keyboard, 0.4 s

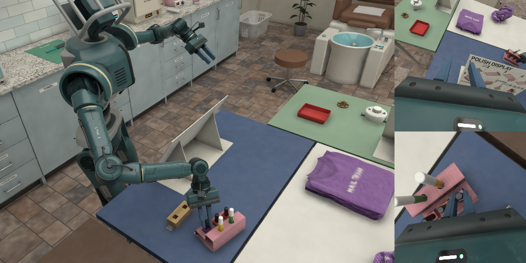R 16 975 786, 14 87 -47, -96 1 -26, 15. L 50 647 1461, 69 61 -39, -50 0 -87, 40. Base. Camera 1841, -1 59 81, 100 2 0

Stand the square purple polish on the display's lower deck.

R> f6 x15
